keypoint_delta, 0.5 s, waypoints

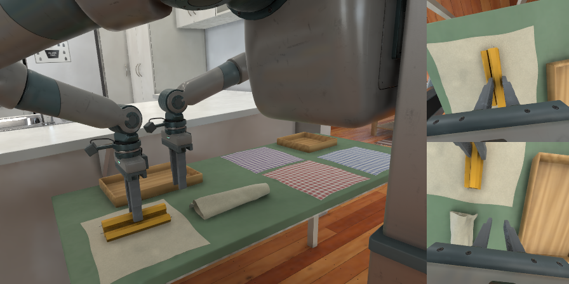R -124 352 858, 0 100 0, -52 0 86, 33. L -226 373 707, 0 100 0, -51 0 86, 24. Base. Camera 413, -1 25 97, 100 5 0

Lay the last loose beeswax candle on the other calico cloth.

L500502501502500496498500503 B500500500
